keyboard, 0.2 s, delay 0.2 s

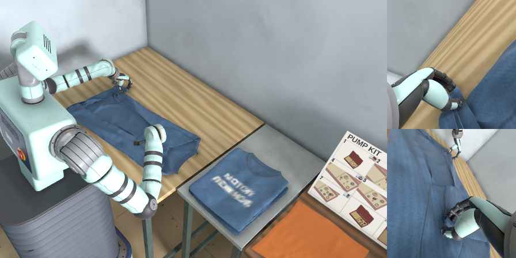R -115 1148 1066, 0 100 0, 2 0 100, 23, tips 13 22 104, 18 58 105, 4 59 105. L -310 1161 1494, -1 100 0, -72 -1 -69, 26, tips 13 -21 104, 18 -60 105, 4 -60 105. Base. Camera 1174, 3 69 72, 100 -5 0

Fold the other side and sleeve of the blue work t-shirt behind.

R> x5 thumb 0 1 1 index 0 -3 0 middle 0 -3 0 L> a1 s1 x9 thumb 0 -2 0 index 0 3 0 middle 0 2 0
